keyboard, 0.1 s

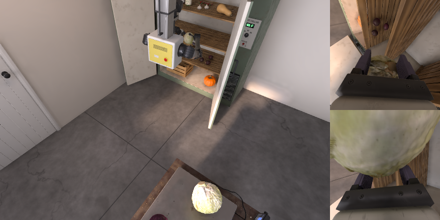R 406 1126 2273, 2 68 74, 40 -68 62, 66. L 266 1118 2379, 65 69 32, 43 -68 59, 65. Base. Camera 1295, 0 74 67, 100 -1 0

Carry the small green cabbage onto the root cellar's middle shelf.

R> x2 L> x1 B 19 -2 0.0
